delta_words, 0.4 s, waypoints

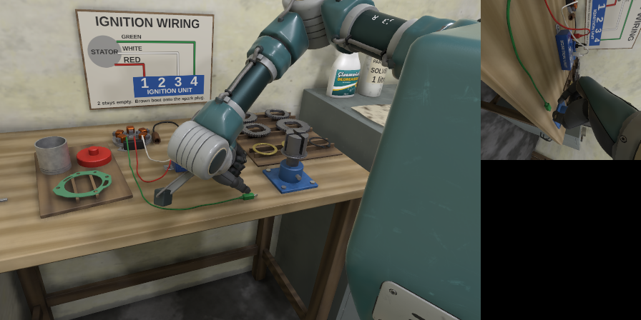R 33 385 595, 65 71 26, -38 0 93, 10, tips 15 29 124, 15 64 125, 6 44 74, -10 40 66, -21 39 60. Base. Camera 427, 4 48 88, 100 -8 0

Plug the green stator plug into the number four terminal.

R right 8 down 30 away 3 cw 1 open 1t500500500i500499500m500500499r500499499l500500500 B500500500
